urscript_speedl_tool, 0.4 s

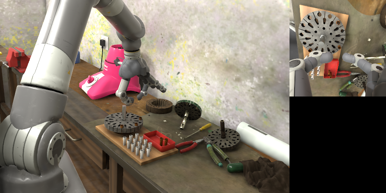R -13 476 1218, 10 99 8, 73 -13 67, 21, tips 0 -23 158, 30 124 157, 0 21 161, -30 124 158. Camera 611, 2 35 94, 100 -5 0

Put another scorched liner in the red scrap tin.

speedl(in_tool([0.151, -0.001, 0.102, -0.16, -0.10, 0.56]), a=5)
rq_move(220)
set_thumb([0.000, 0.000, 0.000])
set_index([0.000, 0.000, 0.000])
set_middle([0.000, 0.000, 0.000])
set_ring([0.000, 0.003, -0.002])
